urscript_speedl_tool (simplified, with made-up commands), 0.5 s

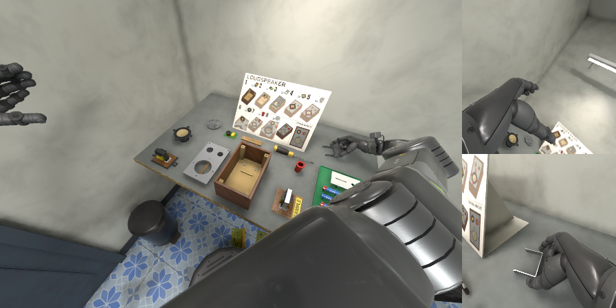R 531 594 522, -60 79 10, 16 0 99, 44, tips 15 6 125, 15 88 126, 6 43 74, -10 40 65, -21 39 59. L -357 138 251, 77 7 63, 58 34 -74, 96, tips 15 12 123, 21 -106 124, 4 -106 125, -13 -107 122, -28 -104 102. Base. Head -29 50. Camera 616, 0 77 64, 100 0 0

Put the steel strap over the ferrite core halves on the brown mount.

right: speedl(in_tool([-0.003, 0.001, 0.006, 0.00, 0.00, 0.00]), a=5)
right: rq_move(135)
right: set_thumb([0.000, 0.012, 0.000])
right: set_index([0.000, -0.008, 0.001])
right: set_middle([0.000, 0.000, 0.000])
right: set_ring([0.000, 0.000, 0.000])
right: set_little([0.000, 0.000, 0.000])
left: speedl(in_tool([0.000, 0.000, 0.000, 0.00, 0.00, 0.00]), a=5)
left: rq_move(0)
left: set_thumb([0.000, 0.000, 0.000])
left: set_index([0.000, 0.000, 0.000])
left: set_middle([0.000, 0.000, 0.000])
left: set_ring([0.000, 0.000, 0.000])
left: set_little([0.000, 0.000, 0.000])
set_base([0.000, 0.000, 0.000])
set_head([0.00, 0.00])
